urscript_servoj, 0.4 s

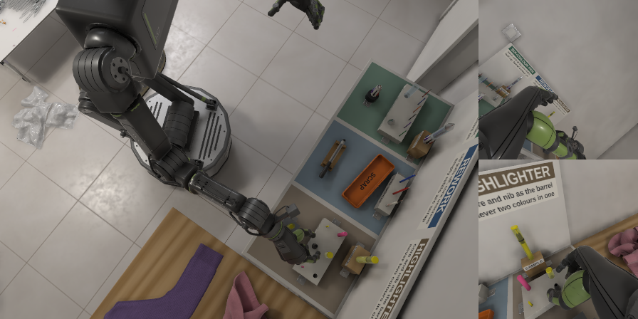R joints 23 21 18 83 10 -53 63, 620 -473 91, 68 29 -67, 40 -92 1, 22, tips 15 21 124, 15 72 126, 6 44 71, -9 39 65, -22 39 59. L joints 44 61 -60 119 39 14 114, 438 68 325, -11 -99 13, -98 8 -18, 96, tips 15 12 123, 21 -106 124, 4 -106 125, -13 -107 122, -28 -104 102. Torso joints 431. Base. Camera 421 -550 1061, -6 27 -96, 98 20 0
servoj([0.4038, 0.3590, 0.3084, 1.4406, 0.1745, -0.9266, 1.0965]) # right
rq_move(198) # right
set_thumb([0.015, 0.021, 0.124]) # right
set_index([0.015, 0.072, 0.126]) # right
set_middle([0.006, 0.044, 0.071]) # right
set_ring([-0.009, 0.039, 0.065]) # right
set_little([-0.022, 0.039, 0.059]) # right
servoj([0.7725, 1.0660, -1.0467, 2.0827, 0.6811, 0.2421, 1.9965]) # left
rq_move(0) # left
set_thumb([0.015, 0.012, 0.123]) # left
set_index([0.021, -0.106, 0.124]) # left
set_middle([0.004, -0.106, 0.125]) # left
set_ring([-0.013, -0.107, 0.122]) # left
set_little([-0.028, -0.104, 0.102]) # left
set_torso([0.431])
set_base([0.000, 0.000, 0.0000])

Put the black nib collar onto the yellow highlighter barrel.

servoj([0.4238, 0.3713, 0.2915, 1.3101, 0.2202, -0.8219, 1.0455]) # right
rq_move(197) # right
set_thumb([0.015, 0.022, 0.124]) # right
set_middle([0.006, 0.044, 0.074]) # right
set_ring([-0.009, 0.039, 0.066]) # right
set_little([-0.021, 0.039, 0.060]) # right
servoj([0.7720, 1.0669, -1.0464, 2.0836, 0.6811, 0.2426, 1.9963]) # left
set_base([0.000, 0.000, 0.0001])
